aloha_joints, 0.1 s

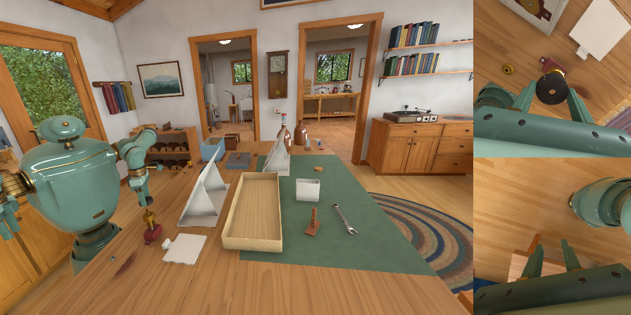R joints 125 83 -82 142 163 -132 -120, 320 -317 194, 0 0 -100, -78 63 0, 33. L joints 126 7 -107 66 148 -104 128, 591 31 188, 1 -1 -100, 65 -76 1, 56. Torso joints 213. Base. Camera 1321 -393 630, -48 80 -36, 87 49 -8
[2.201, 0.125, -1.873, 1.146, 2.591, -1.812, 2.226, 0.51, 2.175, 1.446, -1.439, 2.476, 2.841, -2.311, -2.097, 0.30, 0.213, 0.000, 0.000, 0.000]

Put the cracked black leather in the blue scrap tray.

[2.260, 0.245, -1.865, 1.262, 2.628, -1.862, 2.220, 0.46, 2.175, 1.445, -1.439, 2.477, 2.842, -2.312, -2.095, 0.30, 0.213, 0.000, 0.000, 0.000]
